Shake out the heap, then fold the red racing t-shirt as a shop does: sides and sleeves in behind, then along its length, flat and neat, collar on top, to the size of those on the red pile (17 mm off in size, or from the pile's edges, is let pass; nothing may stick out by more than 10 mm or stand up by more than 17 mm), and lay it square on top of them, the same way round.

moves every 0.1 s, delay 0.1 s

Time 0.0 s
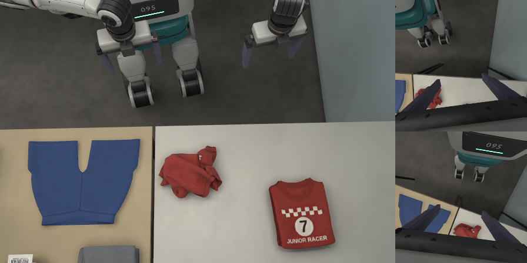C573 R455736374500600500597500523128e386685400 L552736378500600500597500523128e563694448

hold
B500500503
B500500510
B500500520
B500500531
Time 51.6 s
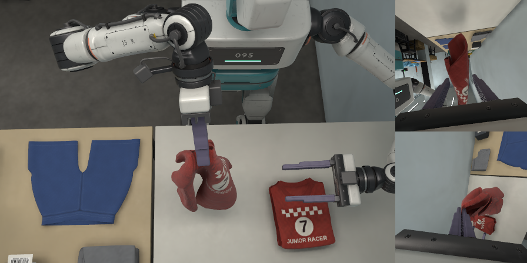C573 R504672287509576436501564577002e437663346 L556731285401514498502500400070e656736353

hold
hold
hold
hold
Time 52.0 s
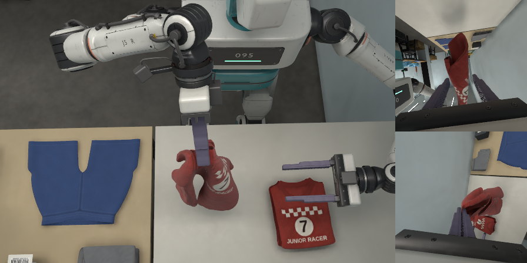C573 R504672287509576436501564577002e437663346 L556731285401514498502500400070e656736353

hold
hold
hold
hold
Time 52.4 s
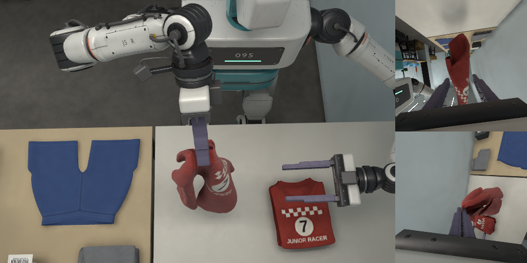C573 R504672287509576436501564577002e437663346 L556731285401514498502500400070e656736353

hold
hold
hold
hold
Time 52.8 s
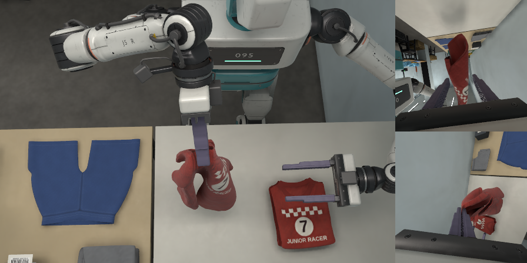C573 R504672287509576436501564577002e437663346 L556731285401514498502500400070e656736353

hold
hold
hold
hold
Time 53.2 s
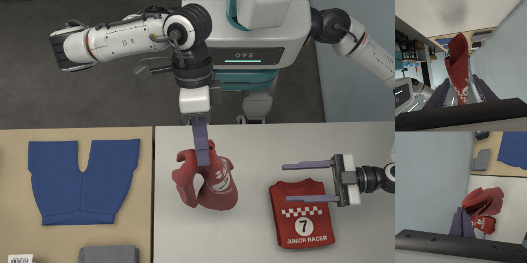C573 R504672287509576436501564577002e437663346 L556731285401514498502500400070e656736353

hold
hold
hold
hold
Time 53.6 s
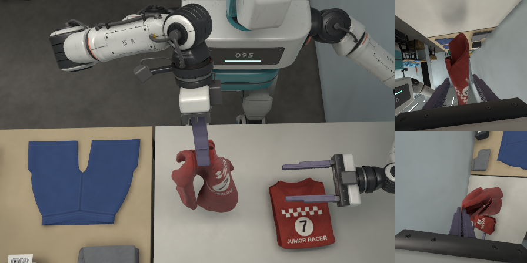C573 R504672287509576436501564577002e437663346 L556731285401514498502500400070e656736353

hold
hold
R500500500500502498500
R500500499501504497500
R500500499502506495500
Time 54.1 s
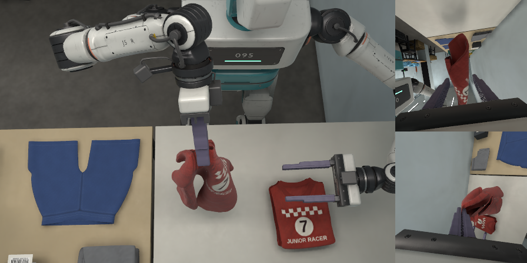C573 R504672287509577436505563577002e437663346 L556731285401514498502500400070e656736353

R501501499502509493500
R501501499502511491500
R501501499503512490500
R501502498503512490500
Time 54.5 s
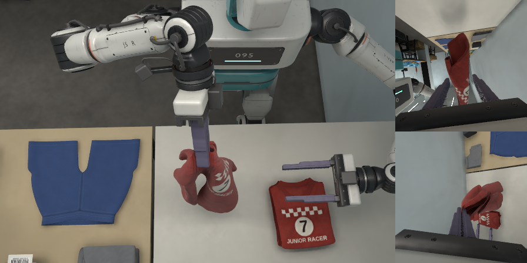C573 R504673286509578438526558577002e438663345 L556731285401514498502500400070e656736353

R501502498503512490500
R500501499504512490500
R500501499504512490500
R501501499503512490500
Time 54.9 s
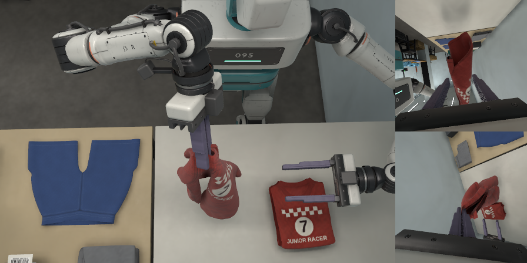C573 R504674285510580441548548573002e439663344 L556731285401514498502500400070e656736353

R501501499503512489500e499498502
R500502499503512489500
R500502499503512490500
R501502498504512490500
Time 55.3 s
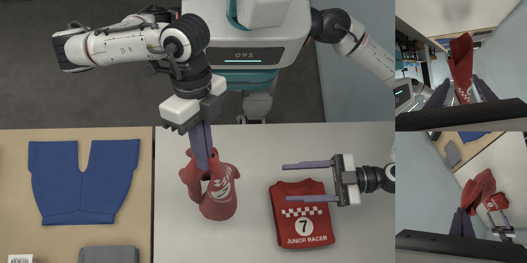C573 R504675285512581442568536564002e438663345 L556731285401514498502500400070e656736353

R501501499504512490500
R500501500503512490500
R500501500503513490500
R501501499503513490500
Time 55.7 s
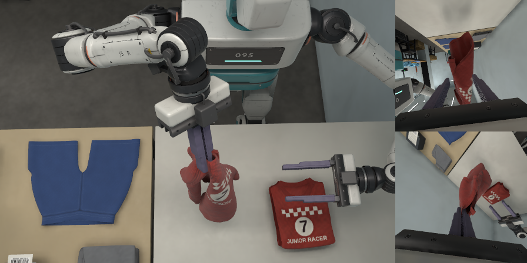C573 R505675285514582444584520551002e438663344 L556731285401514498502500400070e656736353

R501502499503512490500
R501502499504512489500
R500501500504512489500
R500501500503512490500e497499503
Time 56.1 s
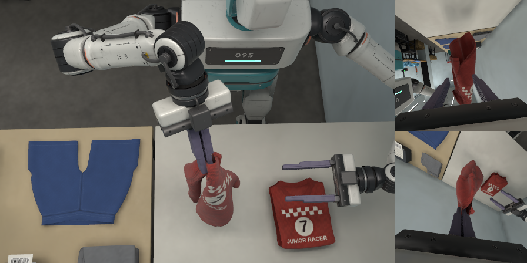C573 R505676284517582446594503534002e437664344 L556731285401514498502500400070e656736353

R501501500503512491500
R501501500504513491500 L500500500
R500502500504513491500
R500502500504513491500
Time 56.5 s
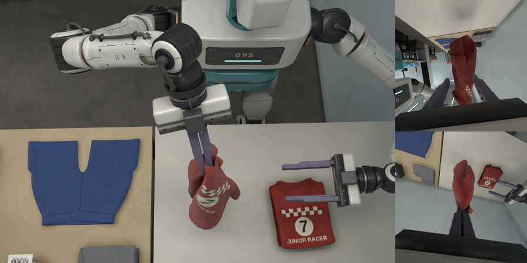C573 R505677284518583447598489515002e437664345 L556731285401514498502500400070e656736353

R500501500504513491500
R501501500504513491500
R501502500504512491500
R501502500504512491500
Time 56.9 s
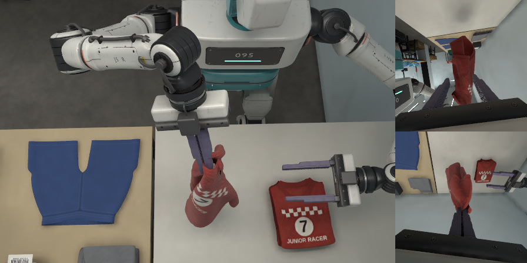C573 R506677284519584449597474494002e437664345 L556731285401514498502500400070e656736353

R500501500504513491500
R500501500504513491500e497498504
R500501501504513491500
R501501501504513491500
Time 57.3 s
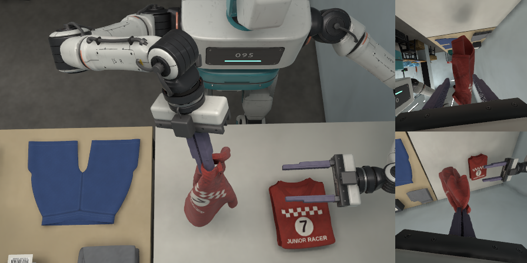C573 R506678284521584450589462473002e436664346 L556731285401514498502500400070e656736353

R501501500503513491500
R501502500504513491500
R500502500504513491500
R500501500504513490500
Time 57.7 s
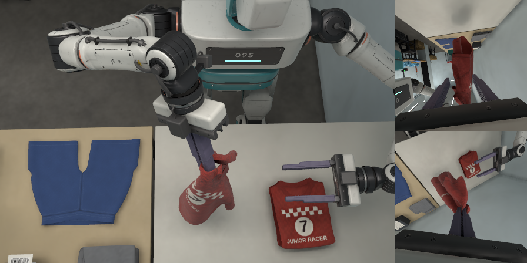C573 R506679284522584451575453454003e435664346 L556731285401514498502500400070e656736353

R501501500504513490500
R500501500504513491500
R500502500504512492500
R501501500503511492500
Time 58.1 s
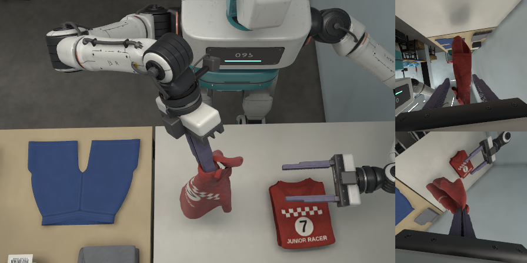C573 R506679284524584451558447438003e434665346 L556731285401514498502500400070e656736353

R501501500503510493500
R500501500502508495500
R500500500501505496500
R500500500501502498500
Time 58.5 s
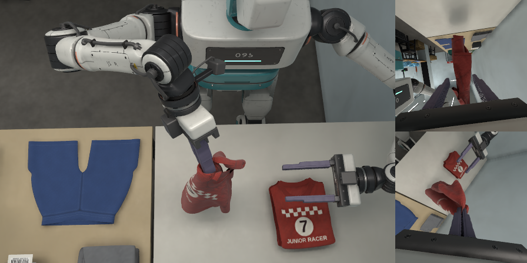C573 R506680284526583451545445430003e433665346 L556731285401514498502500400070e656736353

hold
hold
hold
hold
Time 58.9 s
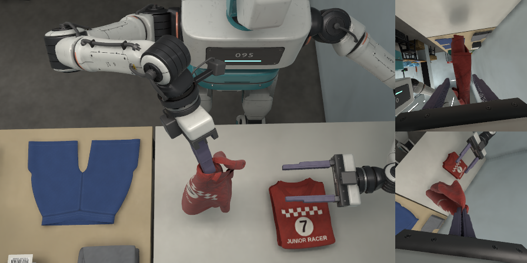C573 R506680284526583451544445429003e433665346 L556731285401514498502500400070e656736353

hold
hold
hold
R500499499500502499500 L499498500500498499500
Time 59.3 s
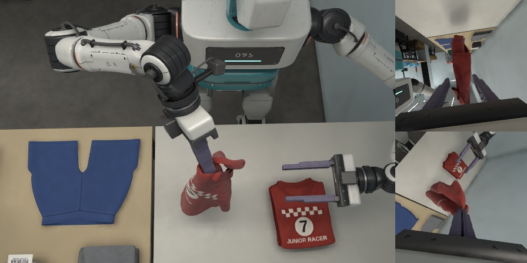C573 R506680284526584451544445429003e433665346 L556731285401514498502500400070e656736353

R500499498501504498500 L498496500500496499500
R500500496501506497500 L497494500501493499500
R500500495502507497500e503497502 L496493499501491498500
R500500494502508496500e504496502 L493492498501490497500
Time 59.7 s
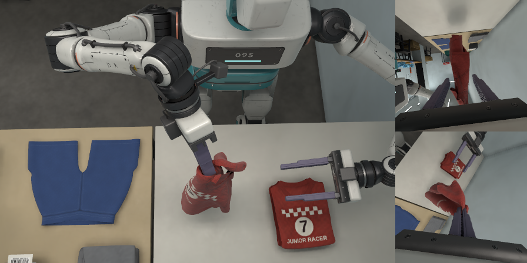C573 R506680283525584451536445425003e434664346 L555729285402516488512501401070e659733356

R501499493502510495500 L491490497501488497500
R500500492502511495500 L490490496501487497500
R500500492503510495500 L489491496501488497500
R500500492503510495500 L488491496501488497500
